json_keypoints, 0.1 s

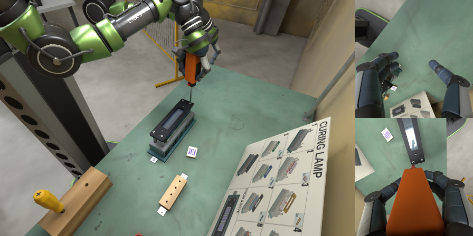R 490 65 256, 1 3 -100, -85 52 1, 36, tips 0 -26 144, 12 27 146, -12 27 146. L 511 263 191, -2 -1 -100, 93 37 -2, 63, tips 0 40 145, 12 -39 146, -12 -39 146. Base. Camera 543 -471 622, -13 66 -74, 98 20 1
{"right": {"points": [488.4, 61.1, 375.6, 513.5, 50.6, 255.5, 465.9, 79.8, 256.0], "thumb": [0.0, -26.0, 144.1], "index": [11.5, 26.9, 145.8], "middle": [-11.5, 26.7, 146.2]}, "left": {"points": [513.8, 264.1, 310.9, 549.9, 278.8, 190.1, 473.1, 247.7, 191.8], "thumb": [0.0, 40.5, 145.0], "index": [11.5, -39.4, 146.5], "middle": [-11.5, -39.4, 146.5]}, "base": [0.0, 0.0, 0.000]}

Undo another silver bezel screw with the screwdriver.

{"right": {"points": [488.2, 59.4, 368.5, 506.2, 52.7, 248.3, 471.2, 74.3, 248.9], "thumb": [0.0, -3.5, 136.4], "index": [11.5, 8.8, 140.8], "middle": [-11.5, 8.8, 140.8]}, "left": {"points": [514.4, 264.0, 310.5, 550.6, 278.9, 189.7, 473.6, 247.8, 191.4], "thumb": [0.0, 40.8, 145.1], "index": [11.5, -39.6, 146.3], "middle": [-11.5, -39.6, 146.3]}, "base": [-0.1, 0.0, 0.000]}
